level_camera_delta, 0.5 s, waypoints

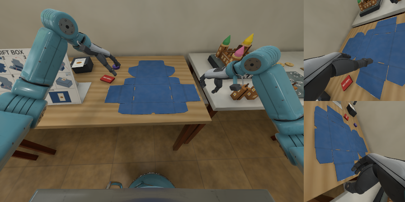R 285 369 375, 19 98 6, -61 7 79, 40, tips 15 20 124, 21 74 125, 4 74 125. L -224 310 427, -8 99 -14, -50 -16 -85, 69, tips 77 -46 109, 25 -131 110, 4 -130 119. Base. Head 0 52. Camera 1301, 0 78 62, 100 0 0

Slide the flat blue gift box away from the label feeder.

R500499500500500500501t500500500i500500500m500500500 L500500500500500500460t478443467i502487487m500477482 B500500500
